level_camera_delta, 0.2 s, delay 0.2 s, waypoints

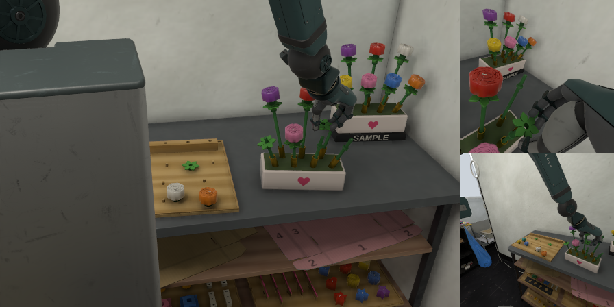R 222 476 935, -12 94 31, 93 0 36, 27, tips 16 23 125, 24 70 126, 7 60 125. Base. Camera 669, 1 51 86, 100 -2 0

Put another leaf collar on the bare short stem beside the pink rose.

R509522507500500499485t500503499i500499500m500499499 B500500500
